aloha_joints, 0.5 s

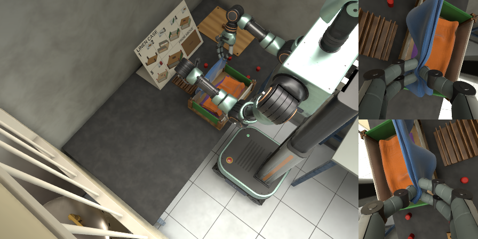R joints 13 -8 91 20 -110 25, 454 -89 1020, -13 44 -89, 94 -23 -26, 2, tips 0 -10 144, 12 8 145, -12 10 144. L joints 13 -8 91 17 -111 24, 455 94 1020, -14 -40 -90, -94 -23 25, 1, tips 0 9 143, 12 -8 145, -12 -9 144. Torso joints 936. Base. Camera 49 734 2368, 25 -28 -93, -78 -62 -2
[0.233, -0.144, 1.590, 0.303, -1.942, 0.419, 0.01, 0.000, 0.009, 0.143, 0.012, -0.008, 0.145, -0.012, -0.009, 0.144, 0.223, -0.136, 1.591, 0.346, -1.922, 0.437, 0.01, 0.000, -0.010, 0.144, 0.012, 0.008, 0.145, -0.012, 0.010, 0.144, 0.936, 0.000, 0.000, 0.000]

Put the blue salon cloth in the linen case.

[0.150, -0.129, 1.638, 0.342, -1.911, 0.431, 0.00, 0.000, -0.010, 0.132, 0.012, 0.007, 0.137, -0.012, 0.007, 0.137, 0.140, -0.122, 1.640, 0.382, -1.893, 0.453, 0.00, 0.000, 0.011, 0.132, 0.012, -0.009, 0.137, -0.012, -0.005, 0.138, 0.936, 0.000, 0.000, 0.000]
